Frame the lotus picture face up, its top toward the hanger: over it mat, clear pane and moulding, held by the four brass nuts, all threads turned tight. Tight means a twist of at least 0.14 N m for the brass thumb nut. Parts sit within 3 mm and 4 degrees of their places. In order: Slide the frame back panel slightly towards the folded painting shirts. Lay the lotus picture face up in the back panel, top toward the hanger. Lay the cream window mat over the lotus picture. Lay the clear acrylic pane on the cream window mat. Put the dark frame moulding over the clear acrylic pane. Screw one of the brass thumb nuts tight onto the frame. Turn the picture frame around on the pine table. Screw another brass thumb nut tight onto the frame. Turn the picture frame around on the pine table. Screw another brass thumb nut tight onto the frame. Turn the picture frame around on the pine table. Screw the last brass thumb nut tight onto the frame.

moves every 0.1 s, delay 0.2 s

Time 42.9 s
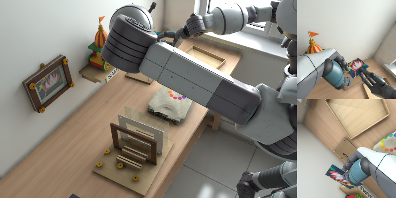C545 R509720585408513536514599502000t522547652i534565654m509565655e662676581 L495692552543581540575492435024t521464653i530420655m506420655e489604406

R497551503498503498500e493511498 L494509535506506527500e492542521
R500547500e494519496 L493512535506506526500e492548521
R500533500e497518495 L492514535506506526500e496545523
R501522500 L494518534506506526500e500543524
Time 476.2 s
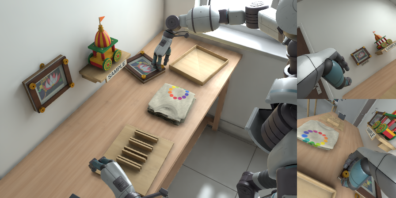C545 R518766590499600500437500422035t522530653i534586654m509586654e632681579 L459718381445564553547576456024t521465653i530420655m506420655e568664258

R499499500501473498500
R500499500501488498500
R500500501501497498500
R500500501e496495500
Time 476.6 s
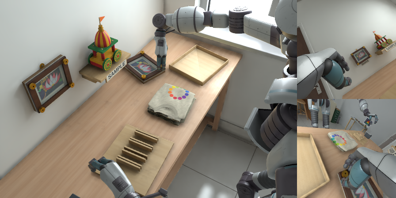C545 R517766590498600499490499400035t522530653i534586654m509586654e612683573 L459718381445564553547576456024t521465653i530420655m506420655e568664258

hold
hold
hold
hold
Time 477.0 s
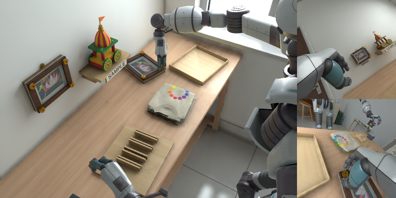C545 R517766590500600500493500400035t522530653i534586654m509586654e610682573 L459718381445564553547577456024t521465653i530420655m506420655e568664258

hold
hold
R500500501
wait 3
R501500500t500503500i500497500m500497500
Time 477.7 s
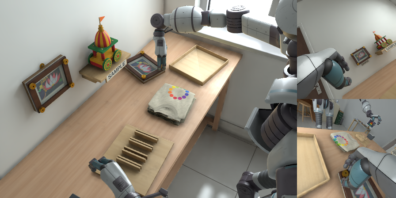C545 R517766590500600500493500400035t522530653i534586654m509586654e610682573 L459718381445564553547577456024t521465653i530420655m506420655e568664258

R502501500t500506500i500494500m500493500
R502501500500501500500t500509500i500491500m500490500
R501500500t500509500i500494500m500495500
R501499500500501500500t500503500i500496500m500495500
R500500500500503500500t500499500i500501500m500499500
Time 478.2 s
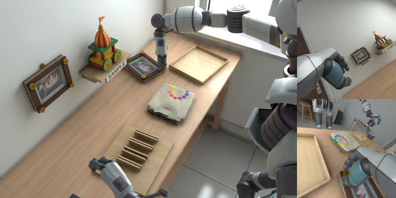C545 R518766590500600500492500400021t522537653i534579654m509578655e611682573 L459718381445564553547576456024t521465653i530420655m506420655e568664258

R500500500500509500500t500505498i499497499m500495498
R501500500500518500500t501514496i499493498m499493497
R501500500500533500500t502520494i498491497m499491496e542500511
R501500499500547501500t502518494
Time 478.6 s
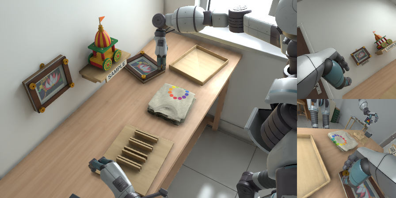C545 R518766590500600500483500401018t522538653i534577654m509576654e613682574 L459718381445564553547576456024t521465653i530420655m506420655e568664258

R502500499500552501500t502518494i499491497m500491496e563492513
R501499499500551501500m500491497e554479512
R500499499500543502500t501517495e538469511
R500499499500534502500e524466509
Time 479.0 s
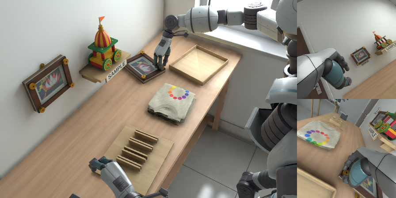C545 R518766590502600501426502432014t522541652i534576654m509575654e633681579 L459718381445564553547577456024t521465653i530420655m506420655e567664258

R500500499500529501500e514469506
R500500499500528501500e508468504
R501500500500525501500
R501500500500522500500e499476502
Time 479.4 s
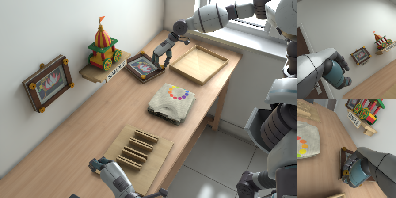C545 R518766590501600500403501476014t522540652i534575654m509574654e643668583 L459718381445564553547577456024t521465653i530420655m506420655e568664258

R501500500500520500500e495477502
R500500500500519500500
R500500499500519500500
R500500499500521500500
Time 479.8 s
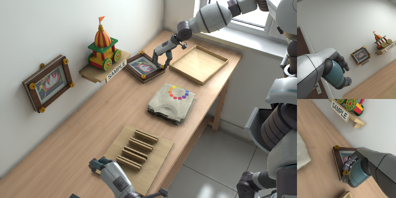C545 R518766590500600500400500508014t522541652i534575654m509575654e643657584 L459718381445564553547576456024t521465653i530420655m506420655e567664258

R500500500501525500500
R499500500501528500500e499511499
R499500500501529500500
R498500500500533500500
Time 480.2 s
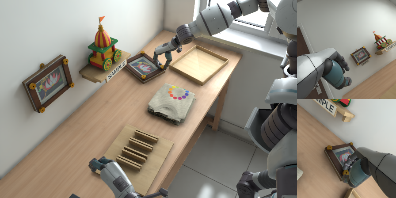C545 R518766590500600500408500539014t522541652i534575654m509574654e644658584 L459718381445564553547576456024t521465653i530420655m506420655e568664258

R498500500500543500500e478513498
R499500500501550500500
R499499500501554499500e455513493
R498499500501555499500
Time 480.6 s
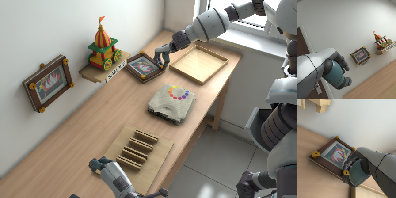C545 R518766590499600499442500582014t522540652i534575654m509574654e640663583 L459718381445564553547576456024t521465653i530420655m506420655e567664258

R498500500501556498500e446514487
R499501499500556498500
R499499499500556498500e450516483
R499499499500555498500
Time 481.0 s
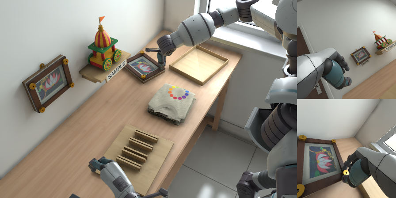C545 R517766590499600500518500598014t522540652i534575654m509574654e622669579 L459718381445564553547576456024t521465653i530420655m506420655e567664258

R499499499500555498500t500517494e458518480
R500499499499552499500
R500499498499543499500
R500499498499530499500
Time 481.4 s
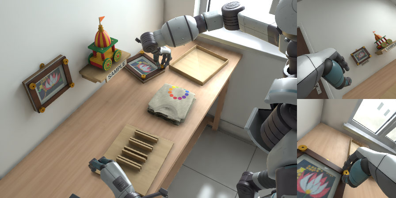C545 R517766590499600501583501556014t522541652i534575654m509575654e604677572 L459718381445564553547576456024t521465653i530420655m506420655e568664258

R500499498499515499500
hold
hold
hold
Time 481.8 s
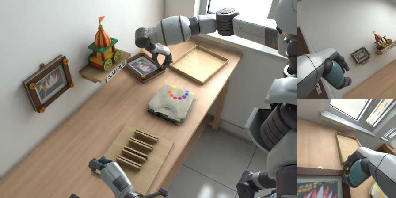C545 R517767590500600500598500522014t522541652i534575654m509575654e596682567 L459718381445564553547576456024t521465653i530420655m506420655e568664258

R500499500500500500500
Rt500511497i499495499m500495498
Rt500502500i500499500m500499500
Rt500499500i500501500m500501500
R500499500
R500499500500499500500t500500499i500501499m500501499
R500499500500497500500t500499500i500501500
R500499500500494500500t500496500i500504500m500504500e502494502
